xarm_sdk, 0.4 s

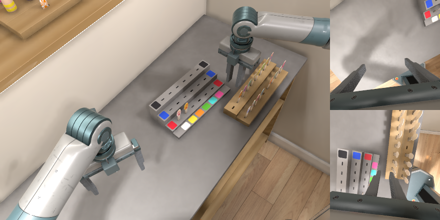R 631 -195 135, 0 0 -100, -94 -34 0, 28. L 471 315 213, 0 0 -100, 0 -100 0, 128. Base. Camera 123 288 952, 53 -21 -82, -47 -88 -8
right.set_servo_cartesian([631.1, -195.2, 135.3, -179.7, 0.1, -70.2])
right.set_gripper_position(185)
left.set_servo_cartesian([471.0, 315.3, 213.0, 179.8, 0.1, 0.0])
left.set_gripper_position(850)
base.move(0.0, 0.0, 0.0)

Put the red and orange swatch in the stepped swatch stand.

right.set_servo_cartesian([608.9, -304.7, 136.4, -180.2, 0.3, -68.4])
left.set_servo_cartesian([470.8, 314.7, 213.3, 179.9, 0.2, 0.0])
base.move(0.0, 0.1, 0.0)
